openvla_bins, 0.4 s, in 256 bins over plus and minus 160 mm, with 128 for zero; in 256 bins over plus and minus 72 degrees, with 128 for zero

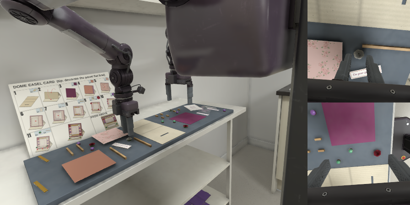R 113 -13 822, 8 97 24, 65 13 -75, 110. L -98 109 704, 8 97 24, 65 13 -75, 27. Base. Camera 1221, -8 -97 -24

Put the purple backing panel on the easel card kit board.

128 128 128 128 128 128 255 129 143 132 128 128 128 35 128 128 128
